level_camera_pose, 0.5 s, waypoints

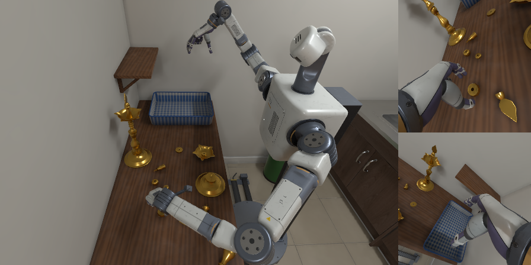R 20 400 1158, 0 100 0, -100 0 -6, 96, tips 15 -12 123, 24 105 124, 6 106 125, -10 40 66, -21 39 60. L -132 856 507, 1 100 0, 54 0 -84, 68, tips 15 -5 124, 24 -88 125, 6 -88 125, -10 -41 66, -21 -39 60. Base. Camera 1721, 2 64 76, 100 -4 0
R505600539500600500400500494096t500500500i500500500m500500500r500500500l500500500 L467714377501600500554500416068t500500500i500500500m500500500r500500500l500500500 B500500500

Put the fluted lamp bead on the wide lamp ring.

L466726376500600500555500416068i500499500l501500500
